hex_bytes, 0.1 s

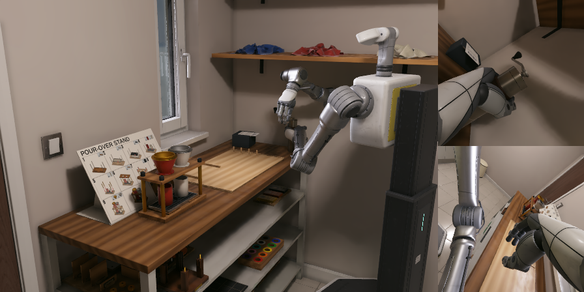R 321 439 2000, -9 99 10, -57 3 -82, 34, tips 14 25 134, 26 76 136, 7 76 135, -11 43 71. L 452 562 2398, 52 -15 84, 86 7 -51, 0, tips 21 -56 121, 22 -47 101, 6 -40 97, -11 -38 88. Base. Camera 1564, 0 27 96, 100 1 0

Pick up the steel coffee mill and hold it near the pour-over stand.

800800800800800800AB5800800800800800800800800800800800800800800800800800800FFF8047EA7E58047F67E58007F07E38017EE7E7800800800
